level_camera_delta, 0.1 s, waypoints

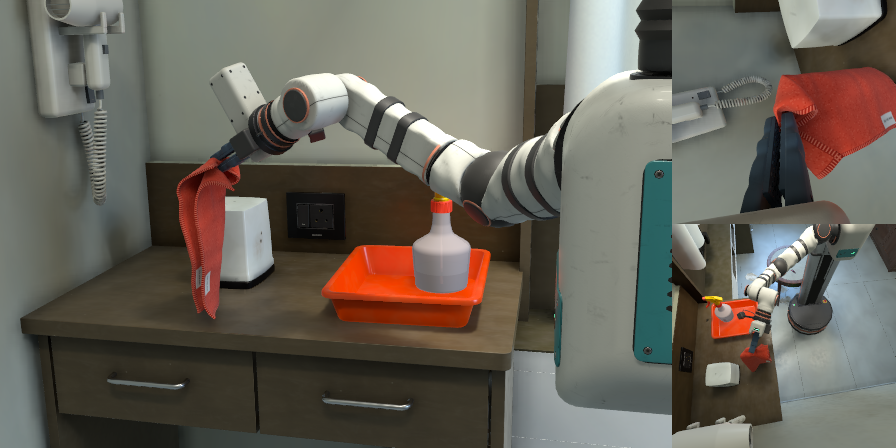R -166 185 1180, -65 45 62, 46 87 -15, 4. Camera 1204, -1 23 97, 100 3 0

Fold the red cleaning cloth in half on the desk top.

R500500501500500500496
